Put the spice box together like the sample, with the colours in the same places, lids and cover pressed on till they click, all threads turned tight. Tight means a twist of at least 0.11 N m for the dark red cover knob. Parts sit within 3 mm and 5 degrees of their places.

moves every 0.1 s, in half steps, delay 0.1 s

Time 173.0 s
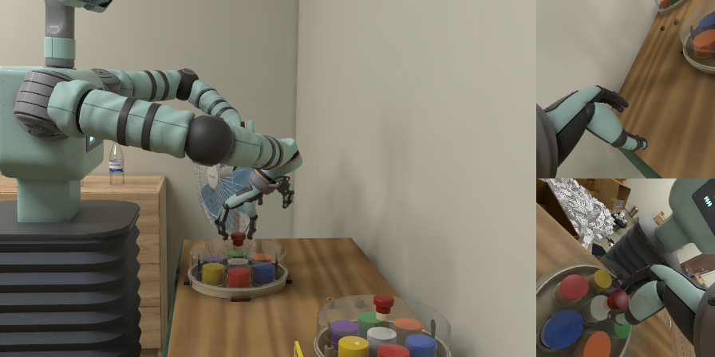C510 R484589575500600501400500497035t513515604i518563606m504564605e472529517 L504586644500600499409500541060t513497605i517424606m503424605e436510702

Rt500504500i500493500m500495500
Rt500499500i500493500m500495500
Ri500493500m500495500
Ri499499499m500495500
Rm500495500
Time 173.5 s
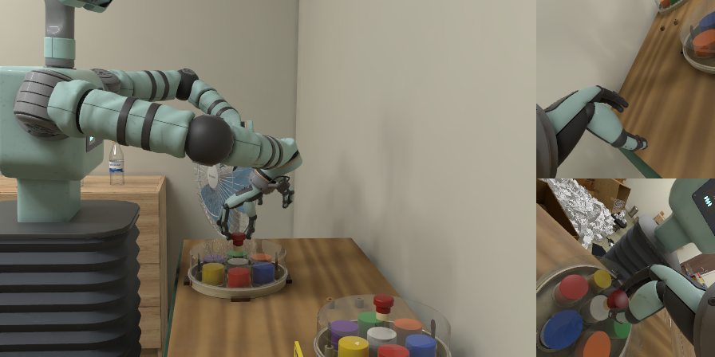C510 R484589575500600501400500497030t513515605i518558606m504557605e472529517 L504586644500600499409500541060t513497605i517424606m503424605e436510702

Rm500495500
Rt500503500i500496500m500499500
Rt500507499i500493499m500498499
Rt501511498i500490498m500497498
R499498498500512500500t501512498m500496498
R499498498500536500500t501511498
R499498498500560500500t501509499m500497499
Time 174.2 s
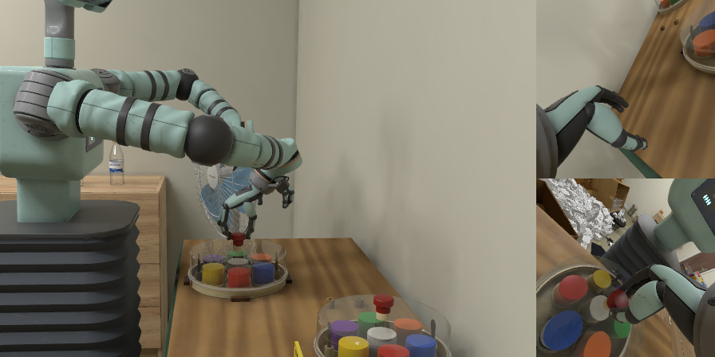C510 R484589575500600501400500504026t512517604i518557606m503555605e472530514 L504586644500600499409500541060t513497605i517424606m503424605e437510702

R499498498500582500500t501510498e486504438
R499498498500594500500
R499498498500598500500
R499498498502600501500t502510498
R499498498502600501500
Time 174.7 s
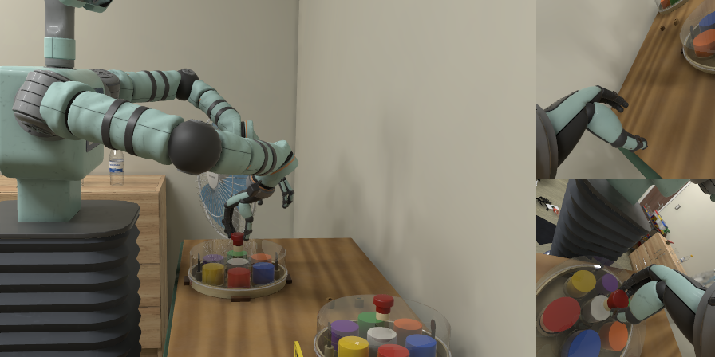C510 R484589575500600500428501570026t511517604i518557606m503555605e467530499 L504586644500600499409500541060t513497605i517424606m503424605e436510702

R499498498500600500500
R499500498500600500500
R497500497500598500500
R495500497500594500500
R494500498502594501500t504510499i499490498
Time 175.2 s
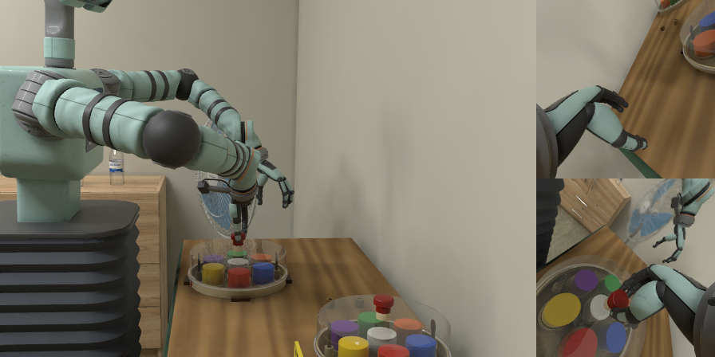C510 R484589575500600499524501597026t511517604i518557606m503555605e460525484 L504586644500600499409500541060t513497605i517424606m503424605e437510702

R496500499502598499500
R496498499501600498500
R496500499501600498500
R496500499501600498500
R496500499498600499500e527534576
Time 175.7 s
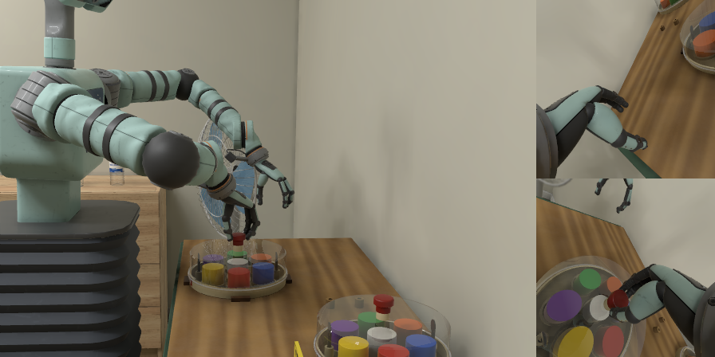C510 R485589574500600500588500547026t512517605i518557606m503555605e461535489 L504586644500600500409500541060t513497605i517424606m503424605e437510702

R496500501498594499500
R496500501498578499500
R496498501498554499500
R496498501499528498500
hold
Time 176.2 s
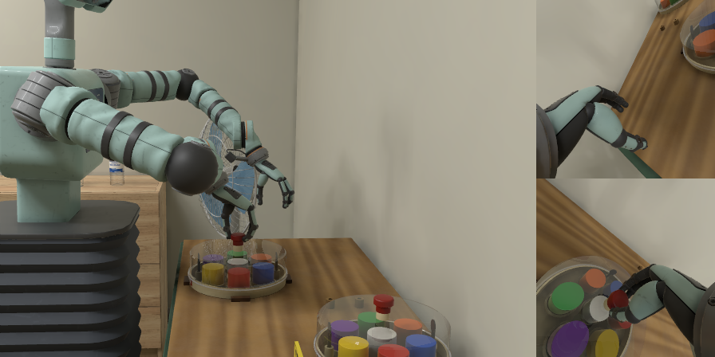C510 R485589574500600500596500472026t513517605i518557606m503555605e467540506 L504586644500600500409500541060t513497605i517424606m503424605e437510702

hold
R498498501499496502500t503509498i500492497m500498499
R497498503499492502500t501504499i500497499m500499499
R497498503500490500500t500499500i500501500m500501500
R498498501500484500500i500501500
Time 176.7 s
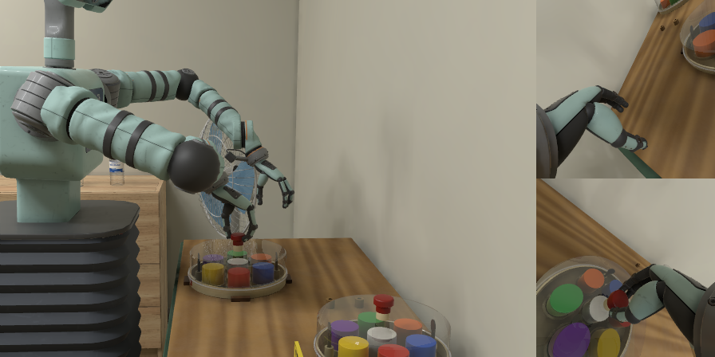C510 R485589574500600500596500470027t513516604i518557606m503555605e467540507 L504586644500600500409500541060t513497605i517424606m503424605e437510702

R496496501500462500500t500498500i500502500m500502500
R496498501500436500500t500498500i500502500m500503500e479502447
R498498499500414500500t500496500i500505500m500505500
R498498499502400501500t500495500i500509500m500511500
R496498499502394501500t500497500i500507500m500508500
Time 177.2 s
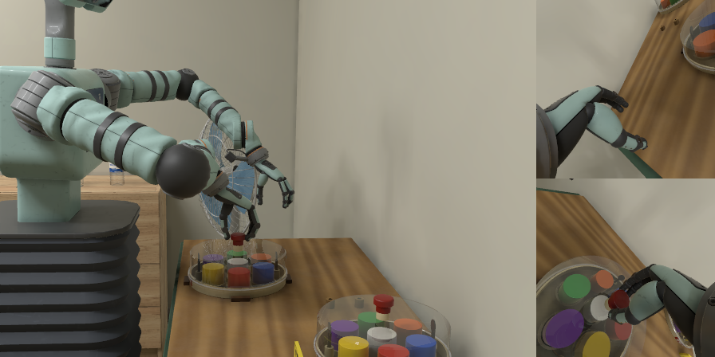C510 R485589575500600499599501517033t513513605i518560606m503559605e463540496 L504586644500600499409500541060t513497605i517424606m503424605e437510702

R496498499502394501500t500499500
R496498499502396501500t500501500i500500499e496442470
R498496499502400501500
R500496500502406501500
R500496500502408501500
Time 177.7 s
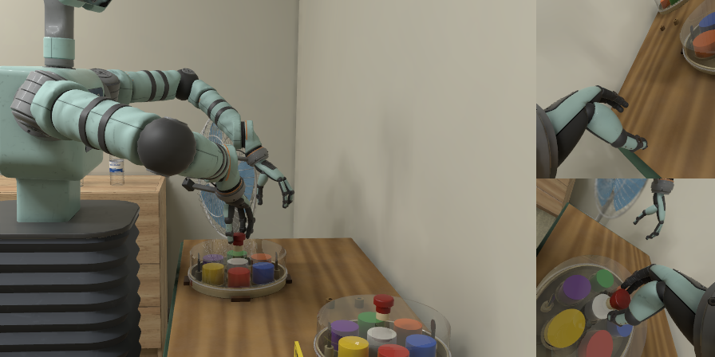C510 R484590575501600499530501595042t512511605i518566605m503567605e461524485 L504586644500600500409500541060t513497605i517424606m503424605e437510702

R500494500499404502500
R498494499501398502500
R496496501502394501500
R494498500502392501500
R496498501500392500500
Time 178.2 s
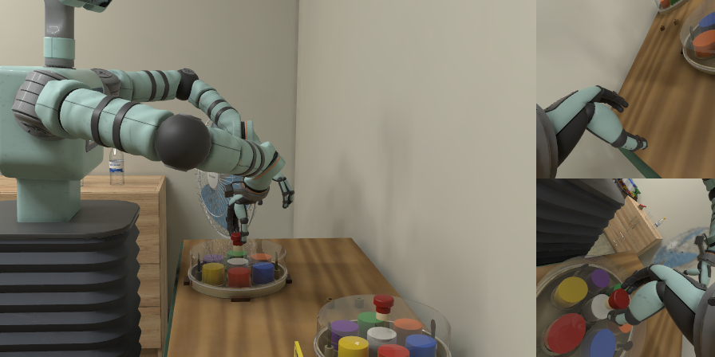C510 R484589575500600500448500585042t512511605i518566605m503567605e465528494 L504586644500600500409500541060t513497605i517424606m503424605e437510702

R496496499498392499500
R496496499498400499500
R497498497499414498500
R497498497499440498500
R499496498498474499500
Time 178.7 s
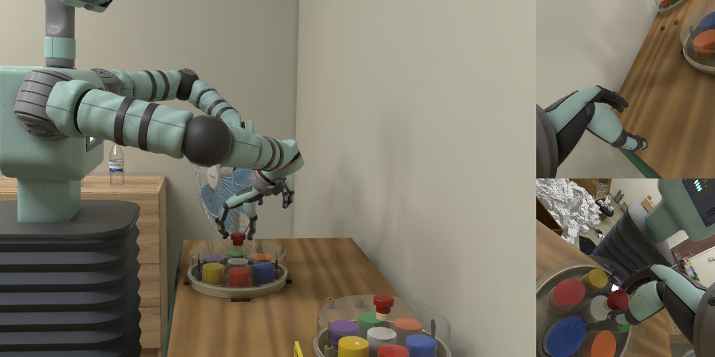C510 R484589575499600501400499501042t512512605i518566605m503567605e472529517 L504586644500600499409500541060t513497605i517424606m503424605e437510702

hold
hold
hold
Rt500505500i500495500m500495500
hold
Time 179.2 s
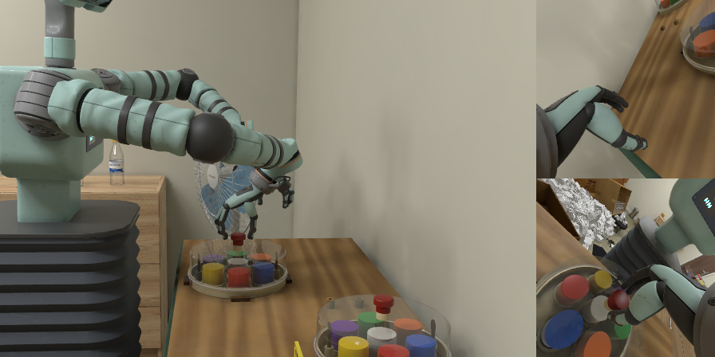C510 R484589575499600501400499495042t512512605i518566605m503567605e472528518 L504586644500600499409500541060t513497605i517424606m503424605e436510702

Rt500505500m500495500
Rt500505500i500496500m500495500
Rt500505500i500496500m500495500
Rt500499500i500496500m500495500
R497498497t500499500i500496500m500495500
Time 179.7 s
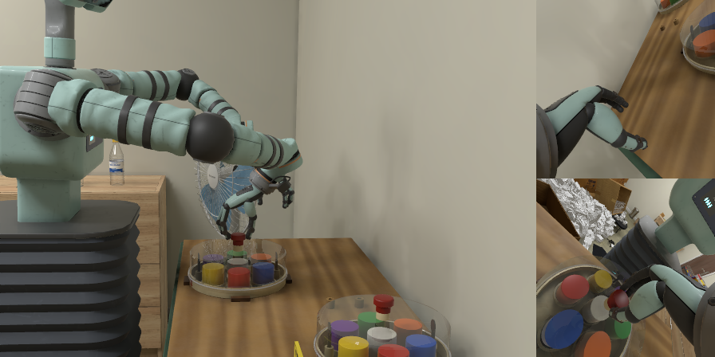C510 R484589575499600500400499495030t512517605i518560605m503559605e472528518 L504586644500600499409500541060t513497605i517424606m503424605e436510702

Ri500501500m500495500
Rt501504500i500499500m501500500
Rt501509498i500498499m501500499
Rt501513498i500494499m500499499
Rt501509498i500496499
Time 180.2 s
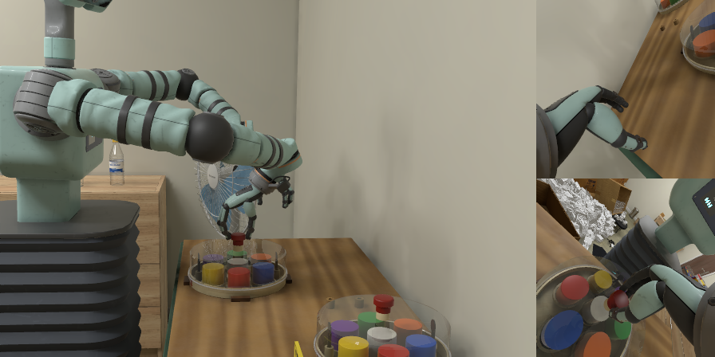C510 R484589575499600500400499495028t512516605i518559605m504557606e472528518 L504586644500600499409500541060t513497605i517424606m503424605e437510702

R497498497500514500500m500497499
R496498499501538498500i500495499
R496498499501564498500t501508499e492502454
R499498498500584500500t501509498
R499498498500596500500t501510498
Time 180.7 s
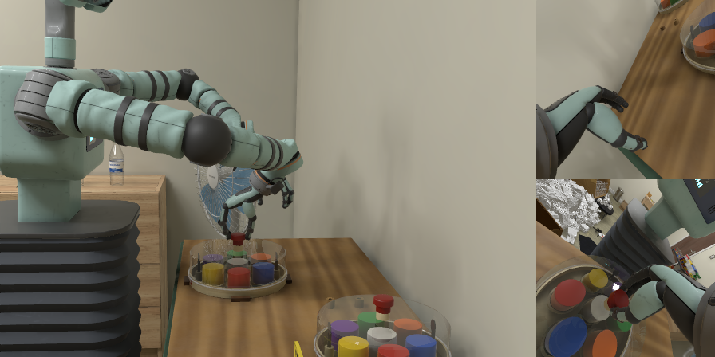C510 R484589575500600500403500523027t512517604i518558605m503557605e471529512 L504586644500600499409500541060t513497605i517424606m503424605e436510702

R498498499502600501500t502511498i499495499m500497499
R498498499502600501500t503512498i499494499
R499498498500600500500e473482433
R501500498500600500500
R501500498501598498500
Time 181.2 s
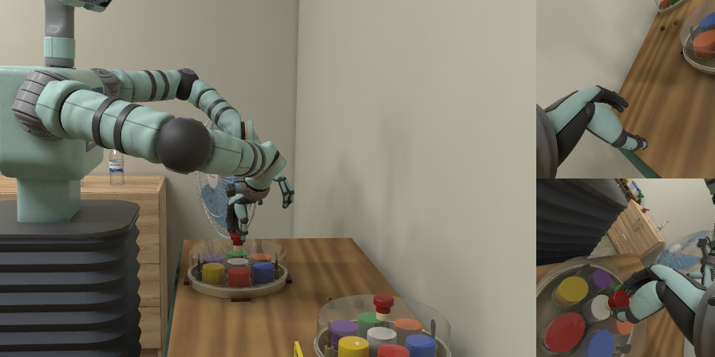C510 R484589575500600499471501596026t512519604i518559605m503557605e463526489 L504586644500600499409500541060t513497605i517424606m503424605e437510702

R499500498501594498500
R496500499502592501500e484518481
R496500499502592501500
R498500499500596500500
R498500499501600498500
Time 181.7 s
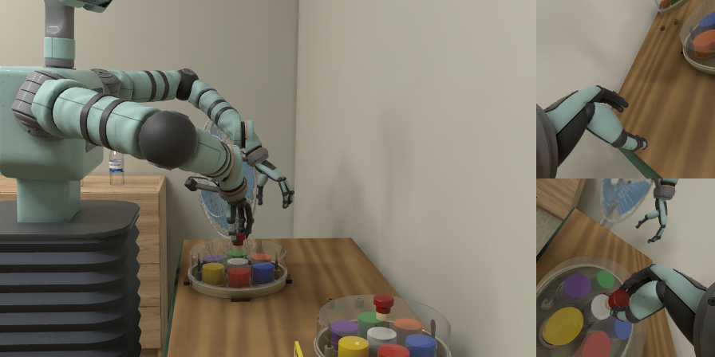C510 R484589575499600500557501582026t512519604i518559605m503557605e460529485 L504586644500600499409500541060t513497605i517424606m503424605e437510702

R498500499499602498500
R500500500499602498500
R501500498499602498500
R499500498498596499500
R500500500498580499500
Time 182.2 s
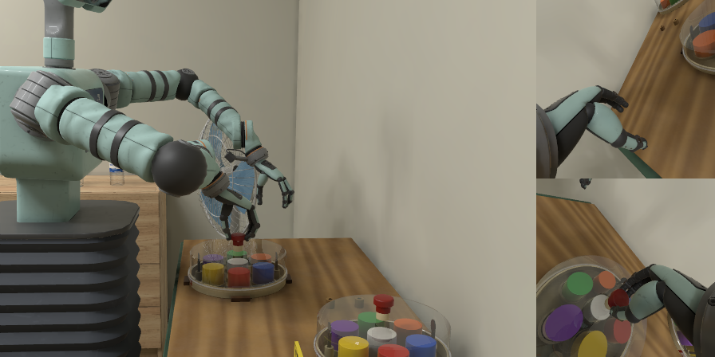C510 R484589574499600501600501500026t513519604i518559605m503557605e465541501 L504586644500600499409500541060t513497605i517424606m503424605e437510702

R500498500497558497500t500510498m500496499e526480559
R499498498497530497500
hold
hold
hold
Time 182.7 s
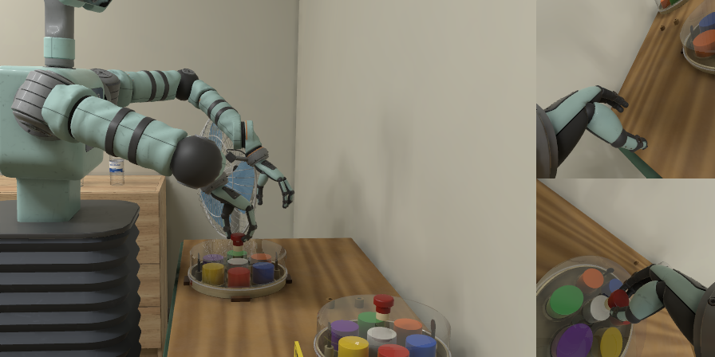C510 R484589574500600500594500465026t512518604i518558605m503557605e468538509 L504586644500600499409500541060t513497605i517424606m503424605e437510702

hold
hold
hold
R501498498500498500500t502510498m500497499
R501498498500494500500t501504499i500497499m500499499
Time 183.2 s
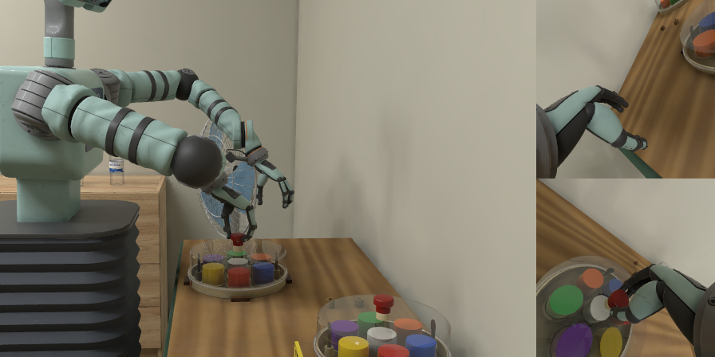C510 R484589574500600499594499465026t512518604i518558605m503556605e468538509 L504586644500600499409500541060t513497605i517424606m503424605e437510702

R499498498500490500500t500501500i500501500m500501500
R498498499502484501500t500499500i500502500
R498498499502466501500t499499500i500502500m500502500
R498498499500446500500t499498500i500502500m500503500
R498496499500426500500t499496500i500504500m500505500
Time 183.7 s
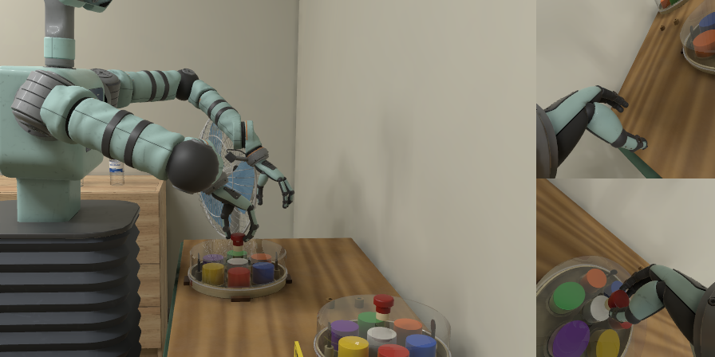C510 R485589575500600500599500487030t513516605i518560605m503558605e465540502 L504586644500600499409500541060t513497605i517424606m503424605e437510702

R498496499500408500500t500494500i500506500m500508500e476478427
R496498499502400499500t500497500
R498496499502400499500
R498496499502400501500m501502500
R496498499501398502500
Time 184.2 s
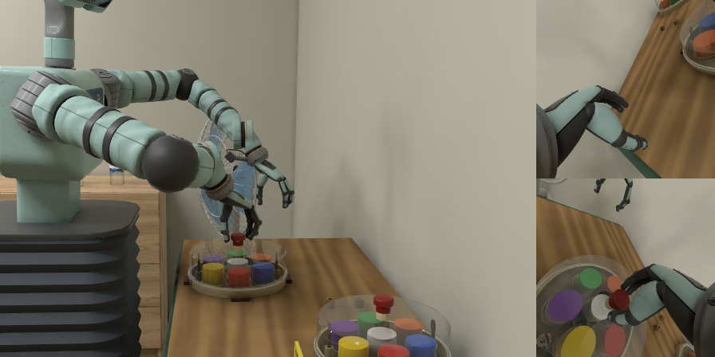C510 R484590575500600499579500561042t512511605i518566605m503566605e460534487 L504586644500600499409500541060t513497605i517424606m503424605e437510702

R498496499501402502500
R500494500502408501500
R502496501502408501500
R498496501502404501500
R496494501502400501500
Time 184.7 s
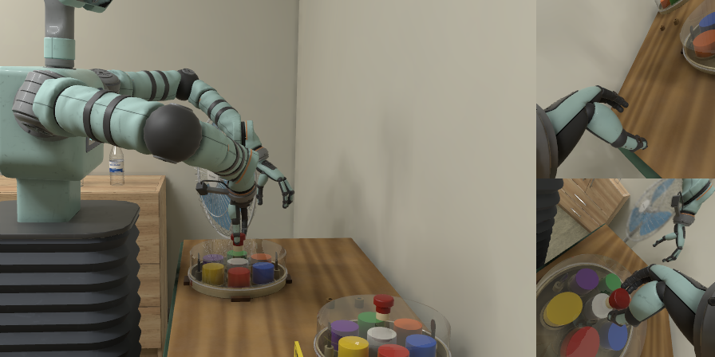C510 R484590574501600499490501599042t512511605i518566605m504567605e463525488 L504586644500600499409500541060t513497605i517424606m503424605e437510702

R496496501502398501500
R496498501500398500500
R496498499498400499500
R496496499498400499500
R496496499498400499500e524490587
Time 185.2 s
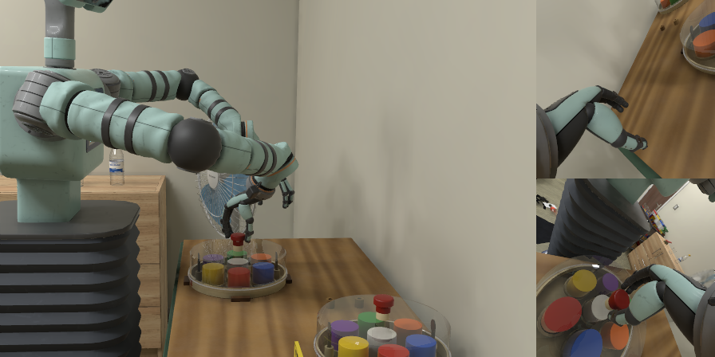C510 R484589575500600501412499548042t512512605i518566605m504567605e470529507 L504586644500600500409500541060t513497605i517424606m503424605e437510702

R496496499498412499500
R499496498499432498500
R499498496499460498500
R497498497498486499500
R499498498
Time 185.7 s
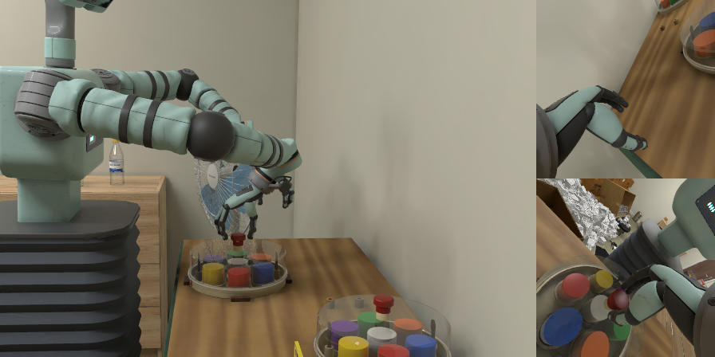C510 R484589575499600501401499489042t512512605i518566605m504567605e473528519 L504586644500600499409500541060t513497605i517424606m503424605e437510702

hold
Rt501502500i500498500m500499500
Rt501506500i500495500m500496500
hold
Rt500505500i500495500m500496500
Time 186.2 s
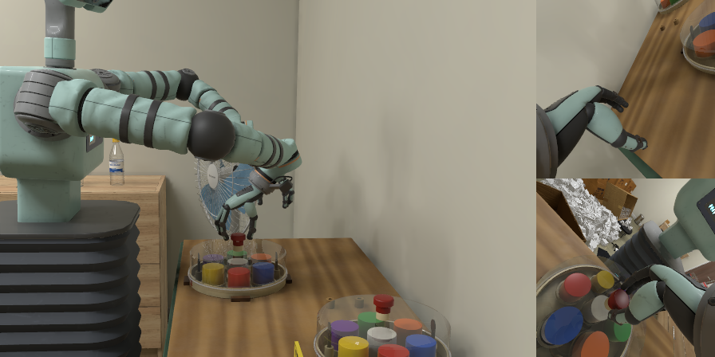C510 R484589575499600500401499488037t513514605i518563605m504565605e473527520 L504586644500600499409500541060t513497605i517424606m503424605e436510702

Rt500504500i500495500m500496500
Rt500499500i500495500m500496500
Rt500499500i500495500m500496500
Ri500501500m500496500
Ri500501500m500496501
Rm500496501
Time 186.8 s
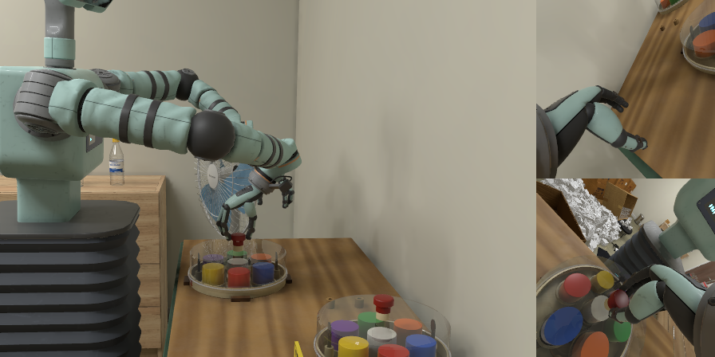C510 R484589575499600500401499488030t513515605i518560606m504558605e473527520 L504586644500600499409500541060t513497605i517424606m503424605e436510702

Rt500503500i500497500m499500500
Rt500510498i500493498m500498498
Rt501515497i500490498m500497498
Rm500496498
Ri499491498m500495499
R496498499500524500500i499490498
R496500499500558500500
